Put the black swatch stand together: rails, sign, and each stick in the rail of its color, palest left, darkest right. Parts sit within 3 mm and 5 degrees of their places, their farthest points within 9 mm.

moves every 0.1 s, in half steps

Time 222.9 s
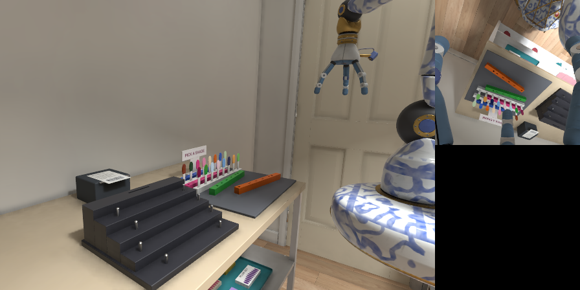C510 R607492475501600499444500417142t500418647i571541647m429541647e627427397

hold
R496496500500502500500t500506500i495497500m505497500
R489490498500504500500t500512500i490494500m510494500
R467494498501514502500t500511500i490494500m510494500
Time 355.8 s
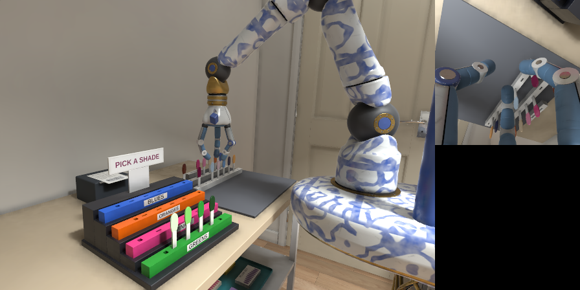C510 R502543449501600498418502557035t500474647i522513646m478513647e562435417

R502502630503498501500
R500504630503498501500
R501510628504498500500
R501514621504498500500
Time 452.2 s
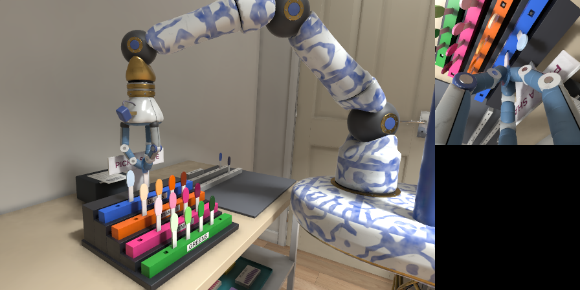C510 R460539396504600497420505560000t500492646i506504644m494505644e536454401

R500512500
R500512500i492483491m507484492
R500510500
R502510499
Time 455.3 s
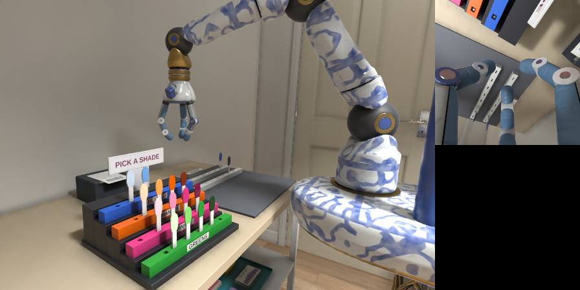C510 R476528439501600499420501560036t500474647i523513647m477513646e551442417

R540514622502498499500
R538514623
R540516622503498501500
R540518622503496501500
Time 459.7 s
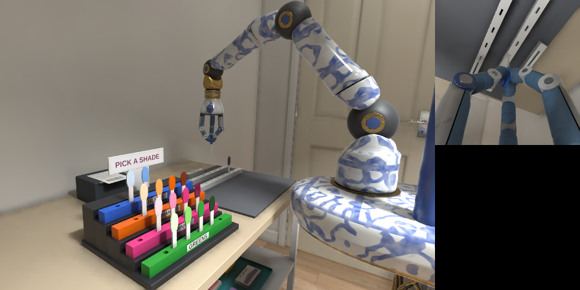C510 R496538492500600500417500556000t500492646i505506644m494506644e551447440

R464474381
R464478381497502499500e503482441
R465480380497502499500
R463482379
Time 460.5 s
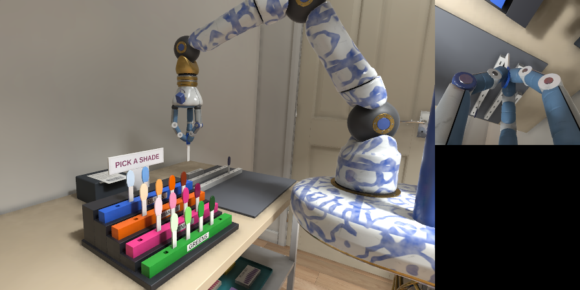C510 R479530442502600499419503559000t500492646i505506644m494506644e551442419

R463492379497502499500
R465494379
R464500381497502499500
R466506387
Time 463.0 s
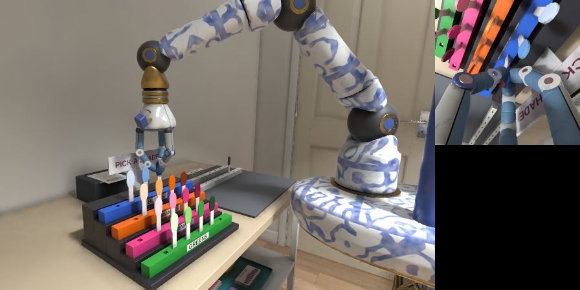C510 R466543403503600498420504560000t500492646i505506644m494506644e540450404

R500512500
R500508500
R500504500
R500500500
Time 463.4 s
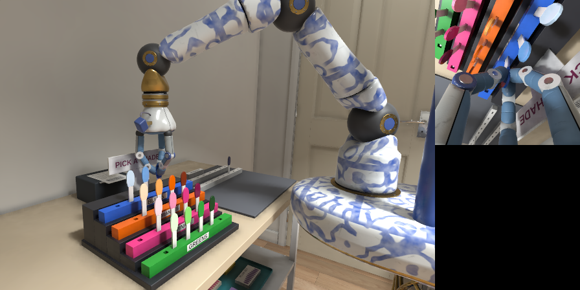C510 R466544403503600499420503560000t500492646i505506644m494506644e540451404

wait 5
R500498500t500514492i487489490m513491491
Rt500505498i495496497m505497497
Rt500499500i501500500m499500500
Rt500499500i501501500m499501500
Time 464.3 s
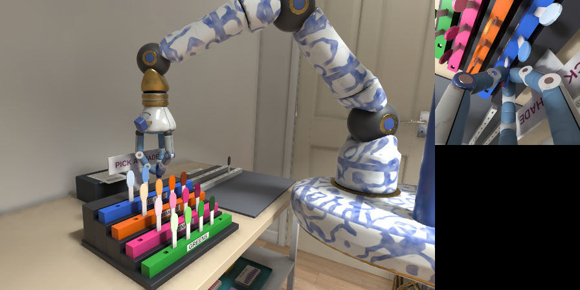C510 R466544403503600499420503560002t500491646i506506645m493506644e540451404

Rt500499500i501501500m499501500
R500496500t500498499i502501499m498501499
R500486500t500493499i505502500m495502500
R501472502t500485499i512505501m488505501
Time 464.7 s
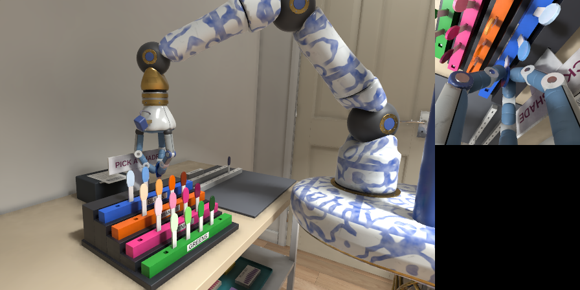C510 R466542403503600499420503560008t500488646i508508644m491508644e540450404

R503454503t500486500i513505502m487506502
R506442511t500491501i511504502m491504502
R515448535500498500500m495502501
R526464563m498500501
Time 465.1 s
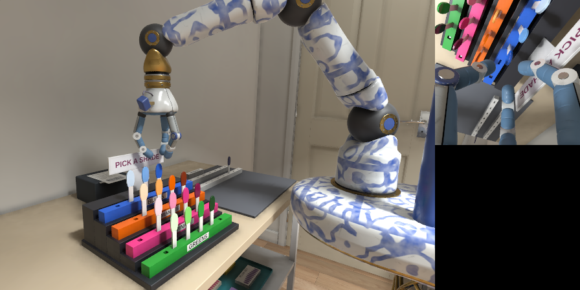C510 R468532407503600499420503560034t500474646i521512646m479513646e544447406

R539480592
R549490612501498502500
R552500621i501500500
R552506621503498501500
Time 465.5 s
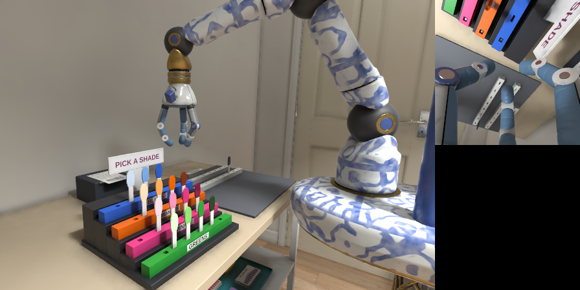C510 R478530428502600499419502559035t500474647i522513647m478513647e553441414

R552510621
R552510621502498499500
R552514621
R550516620503498501500
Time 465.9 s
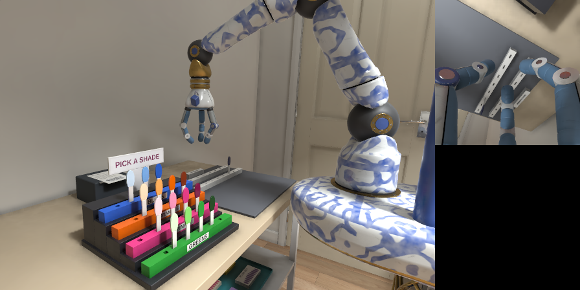C510 R490532453502600499418502558036t500474647i522513647m478513647e557438422

R552518619
R552518619
R552522619500498500500
R550526620
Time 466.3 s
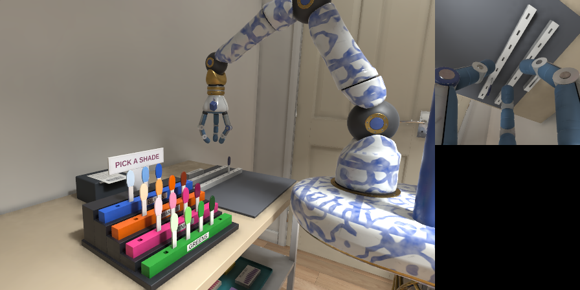C510 R502536478501600499418501557036t500474647i522513647m478513647e559440431

R551532618503498501500
R549538612
R538546590
R527552565e482528537
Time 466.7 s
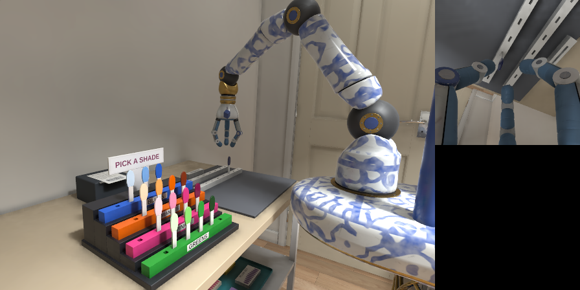C510 R513545501500600499417501556036t500474647i522513647m478513647e557445443

R515546533503498501500
R504534511
R500520500
hold
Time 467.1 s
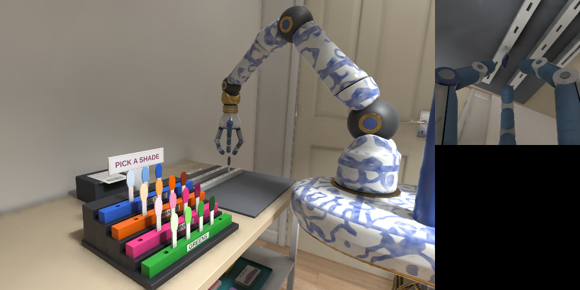C510 R515552505500600500417500555036t500474647i522513647m478513647e554448447

hold
hold
R500512500t500503500i498499500m502499500
R501526497t500505500i496498500m504498500
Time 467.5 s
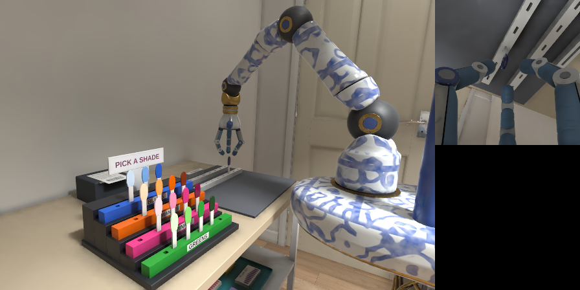C510 R515553505500600501417500555035t500475647i522513647m478513647e554448447

R501534497t500505500
R502532499t500505500i496498500m504497500
R500524500t500505500i496497500m504497500
R500514500t500505500i496497500m504497500
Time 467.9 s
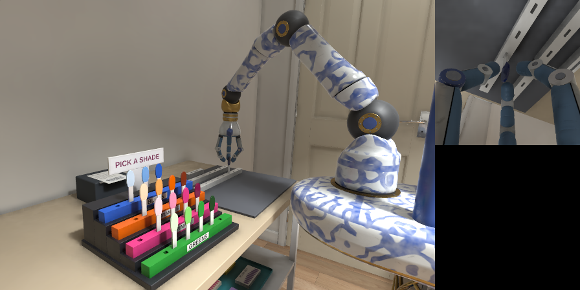C510 R515560504500600500417500555024t500481647i518510647m483510647e552450448

R500506500t500505500i496497500m505498500
R500502500t500505500i495498500m505498500
Rt500505500i495498500m505498500
Rt500505500i495498500m505497500
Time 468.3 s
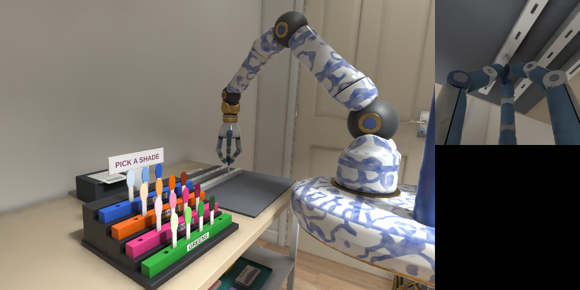C510 R515561504500600500417500555012t500487647i513507647m488507647e552451449

Rt500505500i495497500m505497500
Rt500505500i495497500m505497500
Rt500503498i496497497m504497497
R500498500t500510494i487492491m512492491
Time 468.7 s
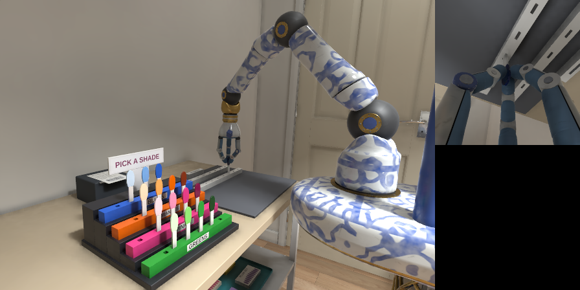C510 R515561504500600501417500555004t500490648i509506647m492506647e552451449

R500486500t500517489i481487484m520487484
R501470497t500520488i481487485m520486484
R499450492m519487485
R492434479m518487486
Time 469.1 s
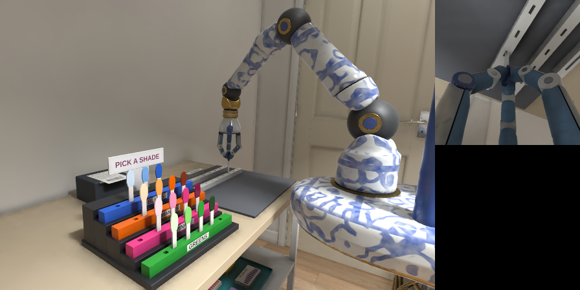C510 R515555504500600501417500555000t500491646i506505645m495505645e554448447

R480430452499500498500i483487487
R467436425497502499500m517486486
R458448400497502499500
R454458389499502498500
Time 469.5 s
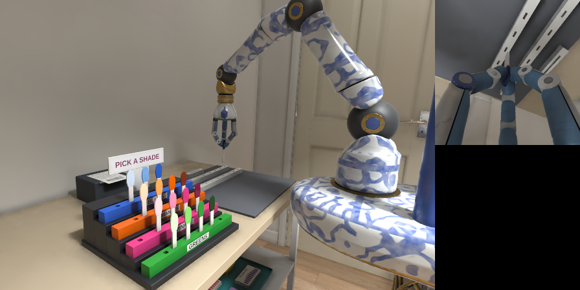C510 R508541490500600500417500556000t500491646i506505645m495505645e558442436

R452468385499502498500
R452474384497502497500
R449478382497502497500
R448480381497502499500t500519488i484486487m517485486
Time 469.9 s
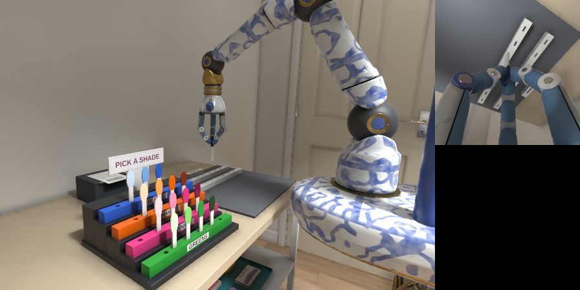C510 R497536465502600499418502557000t500491646i506505645m495505645e558439426

R451482382497502499500
R453484381497502499500
R451488382497502499500
R449490382497502499500
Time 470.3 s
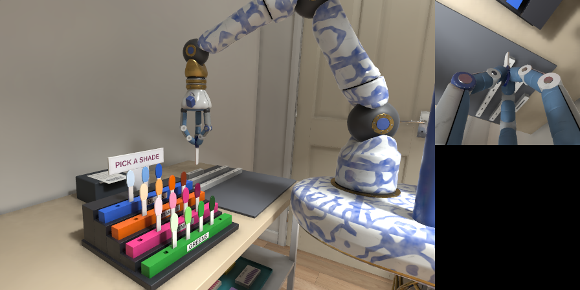C510 R485532441503600499419503559000t500491646i506505645m495504645e556439418

R450494384497502499500i485485487m516484486e471516457
R453500387497502499500
R461508403497502499500
R471518428
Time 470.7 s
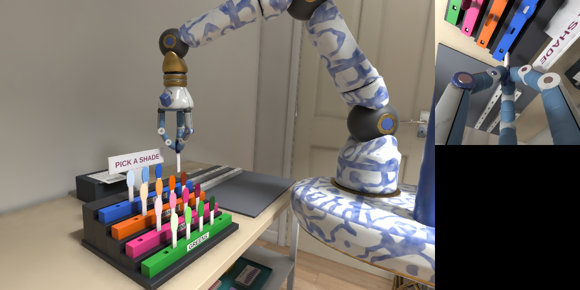C510 R475532418504600498420505560000t500491646i506504645m495504645e549443410

R483524460498502501500
R494524483i485486488m515484487
R499516498
hold
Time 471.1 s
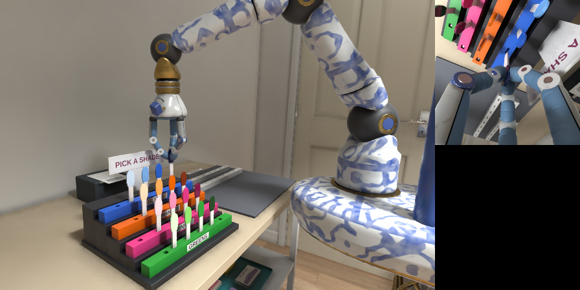C510 R472537413504600497420505560000t500491646i506504645m494504645e546445408

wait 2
Rt500520487i486485488
hold
R500504500
R499508498
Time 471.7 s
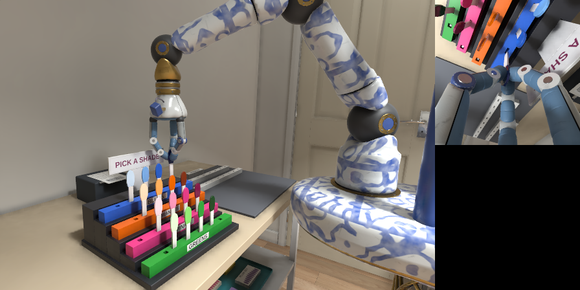C510 R472537413504600497420505560000t500491646i506504645m495504645e546445408

R499512498i487486489m514484488
R500512500
R503510501
R500510500
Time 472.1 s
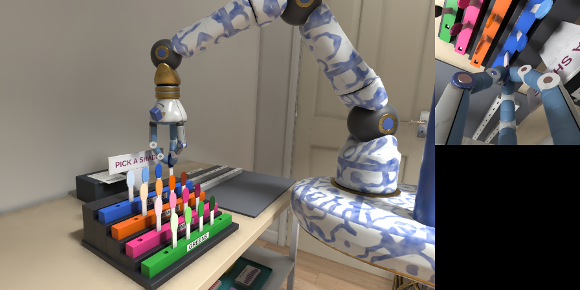C510 R472540413504600497420505560000t500491646i506504645m494504645e545446408

R500510500
R500512500
R502512499501498504500
R504510499504498505500i488485490m513484488
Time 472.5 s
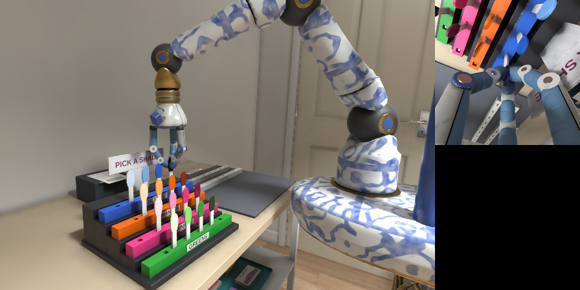C510 R472542412503600498420504560000t500491646i506504645m495504645e545446408

R502508499
R502510499
hold
R500500500
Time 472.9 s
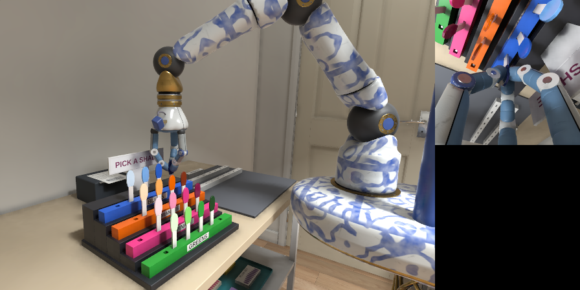C510 R472544412502600499420502560000t500491646i506504645m494504645e545446407

Rt500521486m512483488
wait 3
Rt500522486i489486490
Rt500521487i489488491m512486489
R500498500t500510494i495493496m506493495
Rt500499500i500499500m500499500
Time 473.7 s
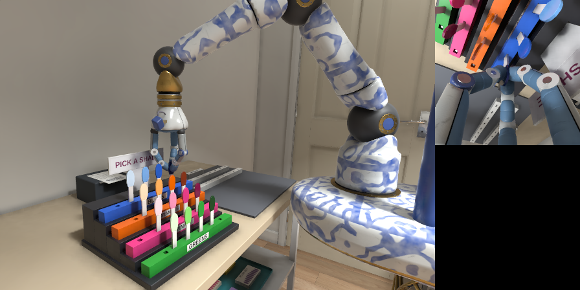C510 R472544412502600499420502560000t500490646i506504645m494504645e545446407

R500498500t500499500i501500500m499500500
Rt500499500i501501500m499501500
Rt500499499i502501499m498501499
Rt500498499i503501499m497501499
R500492500t500491499i510505500m490506500
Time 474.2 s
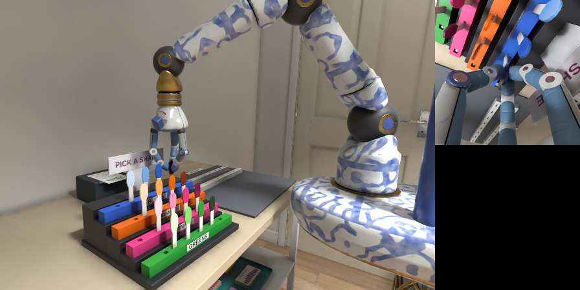C510 R472543412502600499420502560006t500487646i508505645m492505645e545446407

R500480500t500485500i515508501m485508501
R501460497t500482501i517510502m482510502
R503440497t500482501i518510502m482510502
R505424479t500483500i517510501m483510501
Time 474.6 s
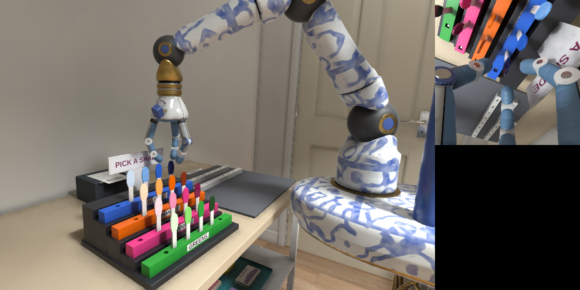C510 R472536412502600499420502560045t500468647i525514646m474515646e548444407

R506414455501500502500t500487500i514508500m486508500
R511416427503500503500
R515422409504500505500
R516430396504500505500
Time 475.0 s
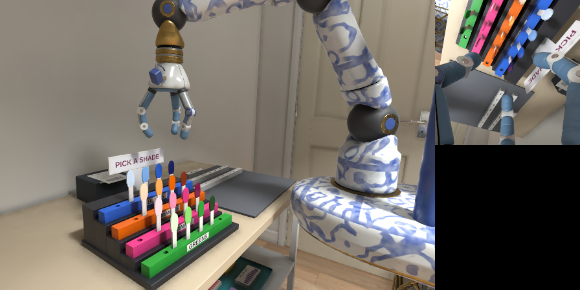C510 R474518398499600501420499560073t500455647i539522647m461522647e554440403

R516434391504500505500
R518440390504500505500
R518446390501500504500
R516460400501500504500
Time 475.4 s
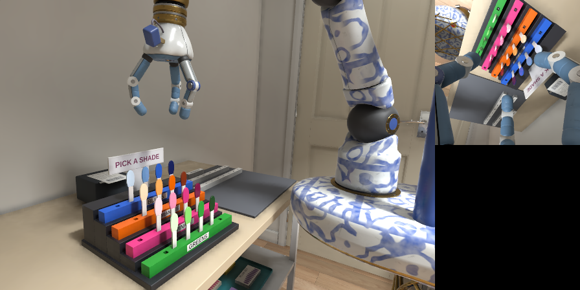C510 R476505375495600504420494560074t500455647i539522646m461523647e557440396

R512478419501500504500
R510496443501500504500
R505512468
R502514489
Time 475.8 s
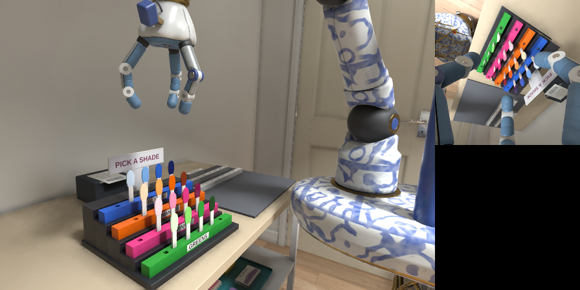C510 R478503362493600506420491560074t500455647i539522646m461523647e557441391

R499508498
hold
hold
hold
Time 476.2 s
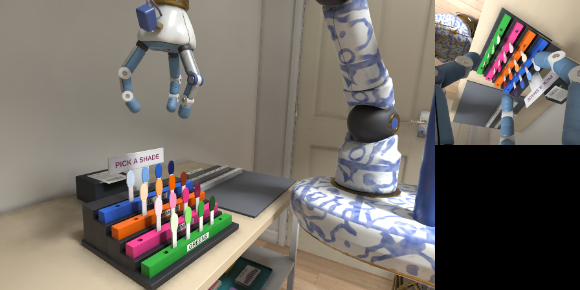C510 R478505361493600505420491560074t500455647i539522646m461523647e557441391

hold
hold
hold
hold
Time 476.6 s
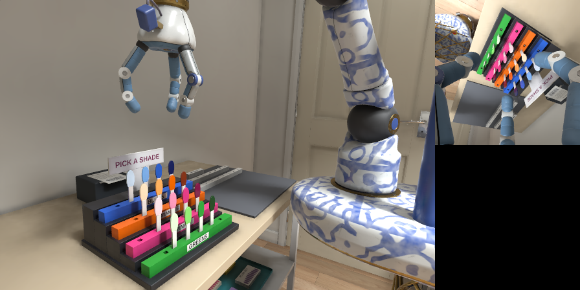C510 R478505362493600505420491560074t500455647i539522646m461523647e557441391

done
